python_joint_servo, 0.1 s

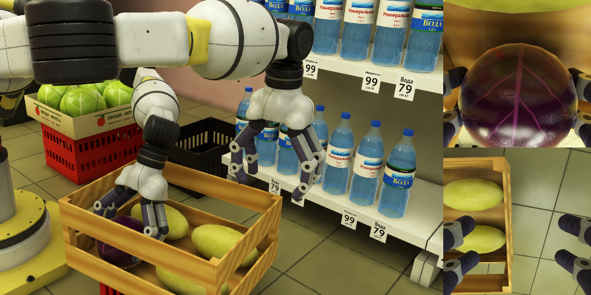R joints 126 56 -114 90 -77 85 -103, 799 -550 501, 0 0 -100, 70 -72 0, 120, tips 29 -73 234, 29 73 234, -29 72 235, -29 -73 235. L joints 84 -15 -97 74 -84 68 40, 430 -365 235, -38 -27 -88, 68 -72 -8, 134, tips 30 79 235, 29 -81 235, -29 -76 234, -29 79 235. Torso joints 153. Camera 419 -1418 991, 25 88 -40, 97 -26 3
right.servo_j([2.204, 0.971, -1.995, 1.562, -1.352, 1.480, -1.806])
right.gripper.move(0.120)
right.move_thumb(0.029, -0.073, 0.234)
right.move_index(0.029, 0.073, 0.234)
right.move_middle(-0.029, 0.072, 0.235)
right.move_ring(-0.029, -0.073, 0.235)
left.servo_j([1.472, -0.255, -1.697, 1.300, -1.460, 1.182, 0.692])
left.gripper.move(0.134)
left.move_thumb(0.030, 0.079, 0.235)
left.move_index(0.029, -0.081, 0.235)
left.move_middle(-0.029, -0.076, 0.234)
left.move_ring(-0.029, 0.079, 0.235)
torso.move(0.153)

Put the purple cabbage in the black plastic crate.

left.servo_j([1.472, -0.256, -1.697, 1.300, -1.459, 1.183, 0.692])
left.gripper.move(0.118)
left.move_thumb(0.030, 0.074, 0.235)
left.move_index(0.029, -0.062, 0.235)
left.move_middle(-0.029, -0.060, 0.234)
left.move_ring(-0.029, 0.063, 0.235)
